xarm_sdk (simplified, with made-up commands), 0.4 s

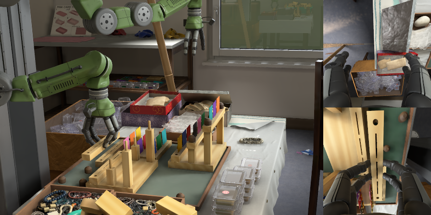R 280 -55 103, -1 0 -100, -100 -3 1, 23, tips 18 -19 146, 18 19 146, -18 19 146, -18 -19 146. L 382 668 294, 0 0 -100, 0 -100 0, 126, tips 18 74 147, 18 -74 147, -18 -74 147, -18 74 147. Base. Camera 980 -1340 621, -34 90 -27, 94 35 -3
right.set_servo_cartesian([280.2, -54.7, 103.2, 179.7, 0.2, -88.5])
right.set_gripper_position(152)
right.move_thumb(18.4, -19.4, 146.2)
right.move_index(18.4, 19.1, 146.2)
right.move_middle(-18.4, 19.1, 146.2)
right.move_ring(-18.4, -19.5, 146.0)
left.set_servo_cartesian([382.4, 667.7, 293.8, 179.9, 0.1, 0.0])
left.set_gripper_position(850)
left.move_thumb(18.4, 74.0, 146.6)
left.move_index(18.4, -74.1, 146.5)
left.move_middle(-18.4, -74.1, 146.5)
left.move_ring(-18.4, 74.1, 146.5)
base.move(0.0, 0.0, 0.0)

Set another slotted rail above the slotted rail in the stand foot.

right.set_servo_cartesian([367.2, -95.9, 142.6, 179.9, -0.3, -88.4])
right.set_gripper_position(50)
right.move_thumb(18.4, -4.4, 140.6)
right.move_index(18.4, -1.9, 137.6)
right.move_middle(-18.4, -1.9, 137.7)
right.move_ring(-18.4, 0.0, 138.3)
left.set_servo_cartesian([382.7, 667.8, 293.6, 179.9, 0.1, 0.0])
